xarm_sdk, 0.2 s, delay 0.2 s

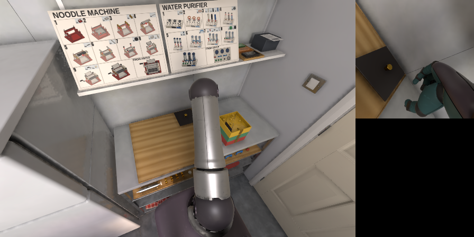R 663 -273 968, 24 -26 -94, 95 23 18, 24, tips 15 20 125, 15 74 126, 6 44 75, -10 41 67, -21 39 60. Base. Camera 18 125 1697, 63 -23 -74, -34 -94 0
arm.set_servo_cartesian([662.8, -273.0, 967.7, 169.0, 17.5, 100.5])
arm.set_gripper_position(210)
arm.move_thumb(15.0, 19.8, 124.5)
arm.move_index(15.3, 73.5, 125.6)
arm.move_middle(6.0, 43.5, 74.6)
arm.move_ring(-10.1, 40.5, 66.8)
arm.move_little(-21.3, 38.9, 59.9)
base.move(0.0, 0.0, 0.0)

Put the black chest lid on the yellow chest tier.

arm.set_servo_cartesian([747.9, -212.7, 899.3, 179.3, 23.7, 104.4])
arm.set_gripper_position(207)
arm.move_thumb(15.1, 19.9, 124.6)
arm.move_index(14.9, 73.3, 125.6)
arm.move_middle(5.6, 43.4, 74.8)
arm.move_ring(-10.2, 40.7, 67.1)
arm.move_little(-20.7, 39.0, 60.5)
base.move(-0.2, 0.2, 0.0)
